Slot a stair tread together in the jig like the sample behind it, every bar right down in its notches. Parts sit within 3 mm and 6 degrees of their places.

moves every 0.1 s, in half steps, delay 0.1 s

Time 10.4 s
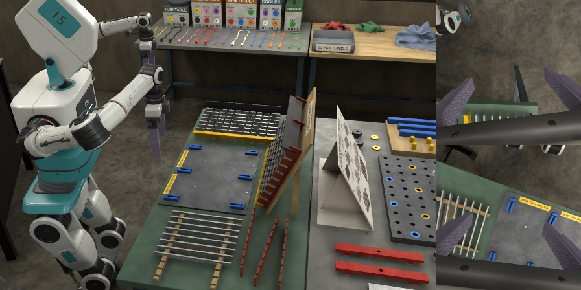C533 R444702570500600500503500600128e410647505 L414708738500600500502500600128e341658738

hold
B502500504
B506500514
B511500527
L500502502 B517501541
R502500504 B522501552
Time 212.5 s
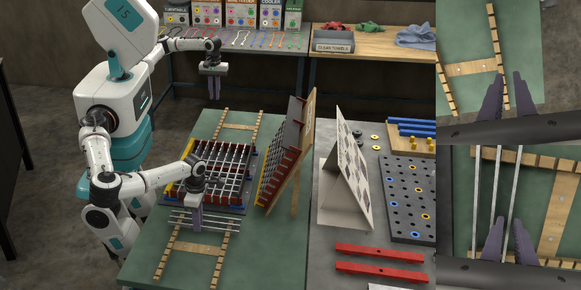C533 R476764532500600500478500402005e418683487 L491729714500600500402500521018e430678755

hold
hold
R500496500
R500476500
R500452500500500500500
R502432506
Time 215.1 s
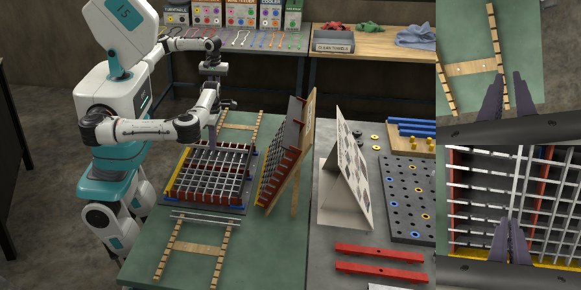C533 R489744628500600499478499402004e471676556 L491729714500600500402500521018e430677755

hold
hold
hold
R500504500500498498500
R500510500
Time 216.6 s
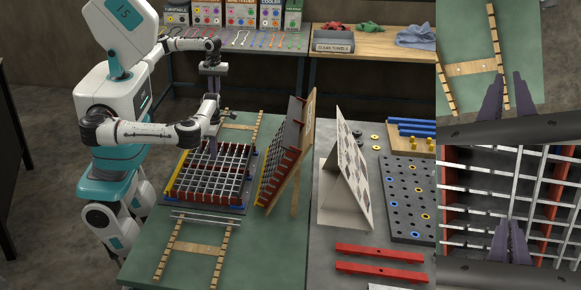C533 R490757629501600500479500402005e471683556 L491729714500600500402500521018e430677755

hold
R500504500500500500513
hold
hold
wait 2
R500498500
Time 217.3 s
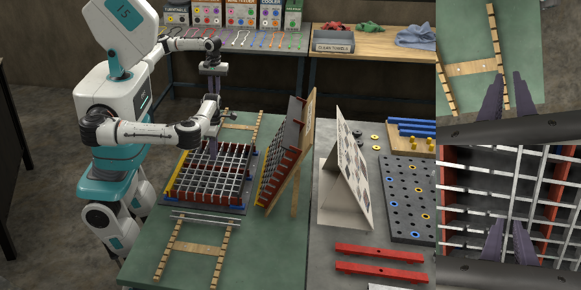C533 R490757629501600500479500402018e471683556 L491730714500600500402500521018e430677755

R500486500
R500464500
R499454484
R493454456
R489466429
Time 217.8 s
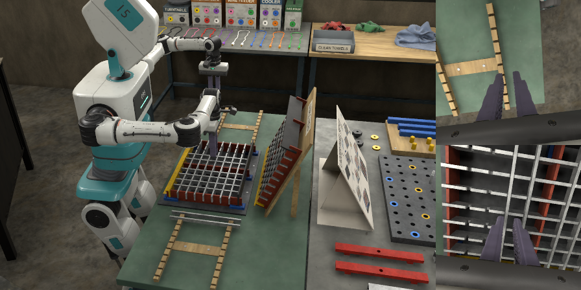C533 R489748624501600500479500402018e471678551 L491729714500600500402500521018e430677755

R486484405
R485494395e474490404
R485498393e466490404
R485500393
R483502393
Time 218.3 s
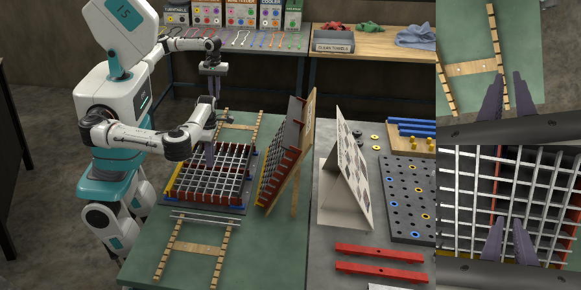C533 R486746596501600500479501402018e462676524 L491729714500600500402500521018e430677755

R483502393
R485500393
R485500393
R485500393
R485502393
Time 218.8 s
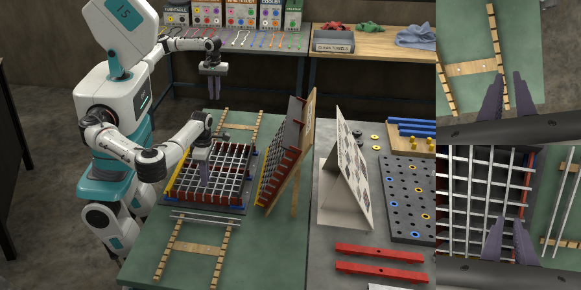C533 R481746566501600500479501402018e443677501 L491729714500600500402500521018e430677755

R485504395
R485512399
R486528407
R489540431498502502500e450508475
R496544462e477506489
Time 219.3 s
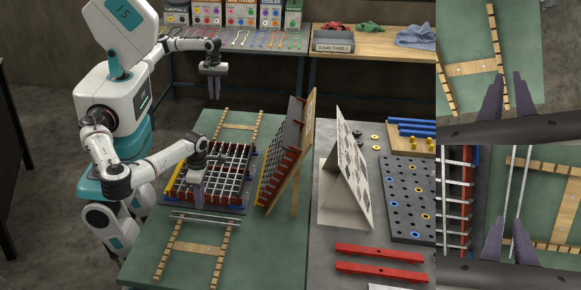C533 R478750542500600500479500402018e426679490 L491729714500600500402500521018e430677755

R499532486
R500514496
hold
hold
R500518502
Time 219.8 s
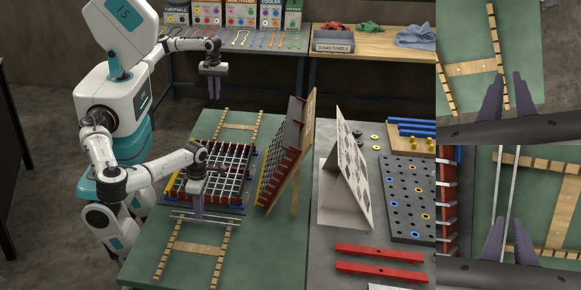C533 R478756539500600500478500402018e423680488 L491729714500600500402500521018e430678755

R500536502
R500538500
R500530500
R500518500502498498500
hold
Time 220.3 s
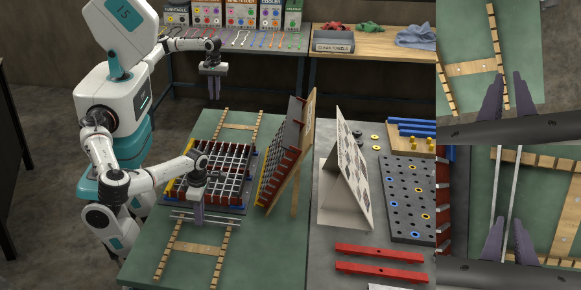C533 R478764539500600500479500402018e423683489 L491729714500600500402500521018e430678755

R500500500500500500500
R500500502500500500483
R502500500500500500500
R500500500
hold
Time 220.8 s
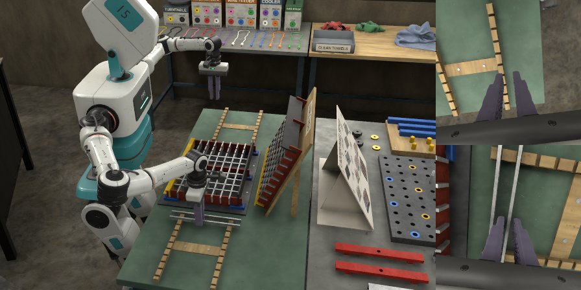C533 R478764539500600500479500402005e423683489 L491729714500600500402500521018e430678755

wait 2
R500496500
R500476500
R500452500
R500430506
R503418518
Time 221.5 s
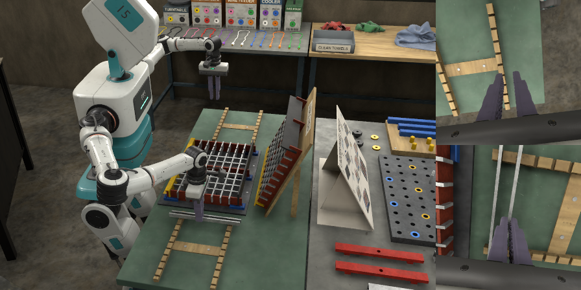C533 R477757539500600500479500402004e423680488 L491729714500600500402500521018e430678755

R507424546
R511440573e560470530
R514466595
R517488605
R517498609
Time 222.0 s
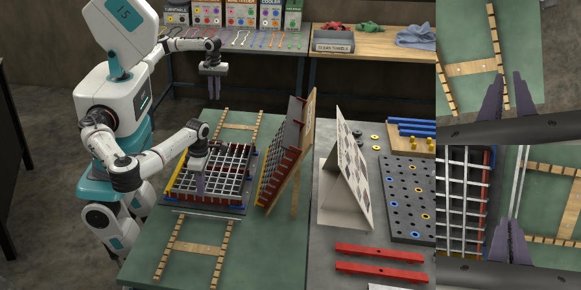C533 R480742554500600500479500402004e434675494 L491729714500600500402500521018e430678755

R515500609
R515500609
R517498607
R517498607
R515500609e554492589
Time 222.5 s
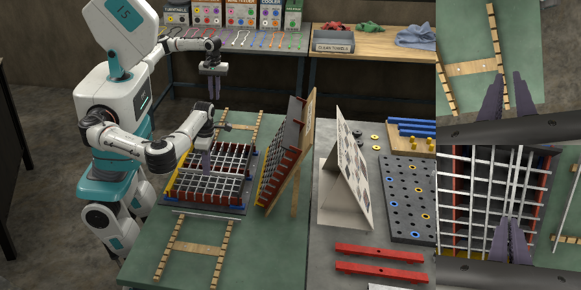C533 R484742587500600500479500402004e460674520 L491729714500600500402500521018e430678755

R515500609
R517498607
R517498607
R517500607
R517502603
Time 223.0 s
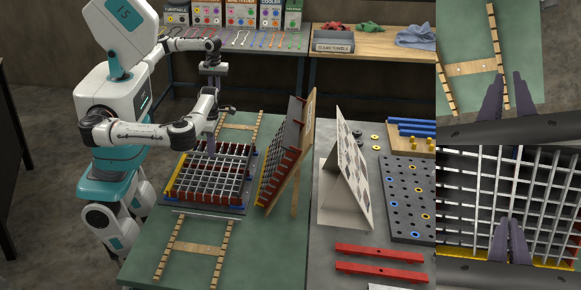C533 R489742617499600500479500402004e470673548 L491729714500600500402500521018e430678755

R516506595
R513512571
R507516546
R505512522
hold
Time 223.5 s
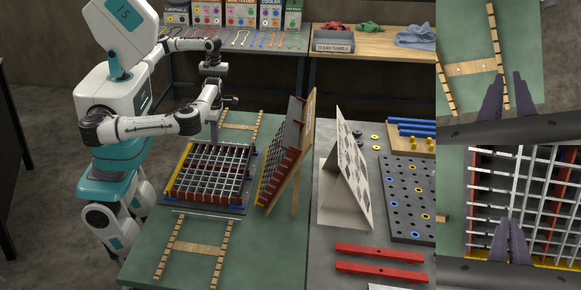C533 R491745638500600500479500402004e471675565 L491729714500600500402500521018e430678755

hold
R500498498
hold
R500504498498500500500
R500510498
